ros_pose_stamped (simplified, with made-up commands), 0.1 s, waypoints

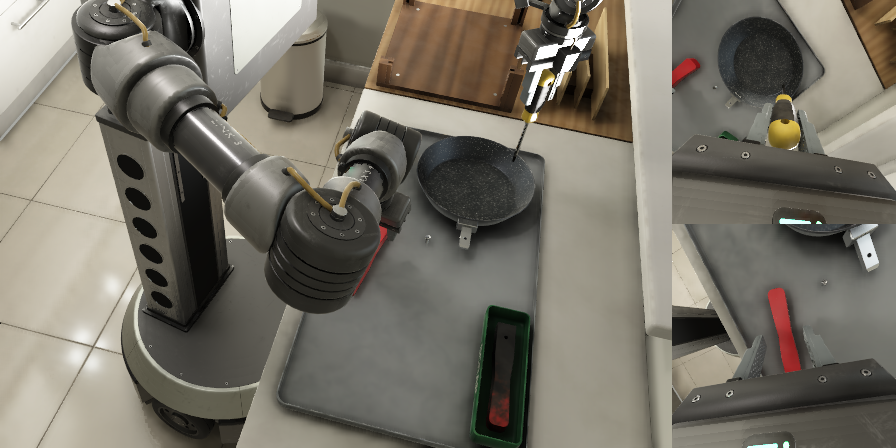R 378 -83 78, 1 34 -94, 100 -2 0, 53. L 544 182 240, 0 2 -100, 69 72 1, 33. Base. Camera 588 -800 941, -24 61 -76, 90 43 6
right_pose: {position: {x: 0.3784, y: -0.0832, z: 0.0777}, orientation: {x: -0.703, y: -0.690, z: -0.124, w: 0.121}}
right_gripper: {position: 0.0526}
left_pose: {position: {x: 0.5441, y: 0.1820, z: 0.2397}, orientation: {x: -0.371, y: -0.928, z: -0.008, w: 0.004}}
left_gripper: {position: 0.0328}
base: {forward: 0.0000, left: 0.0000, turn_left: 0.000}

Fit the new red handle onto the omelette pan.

right_pose: {position: {x: 0.3773, y: -0.0822, z: 0.0696}, orientation: {x: -0.703, y: -0.689, z: -0.127, w: 0.120}}
left_pose: {position: {x: 0.5439, y: 0.1821, z: 0.2399}, orientation: {x: -0.370, y: -0.929, z: -0.008, w: 0.002}}
left_gripper: {position: 0.0229}
